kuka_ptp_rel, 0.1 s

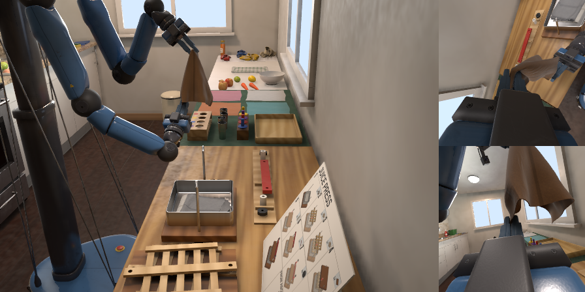R joints -2 9 51 126 -93 -123, 480 -19 264, 21 82 53, 97 -25 0, 5. L joints -27 18 133 0 -105 -64, 524 -5 460, 65 -32 -69, -75 -11 -65, 12. Torso joints 842. Base. Camera 662 -1465 709, -3 92 -40, 100 2 -3

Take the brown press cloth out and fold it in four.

R: GRIP(0.0)
L: GRIP(6.4)
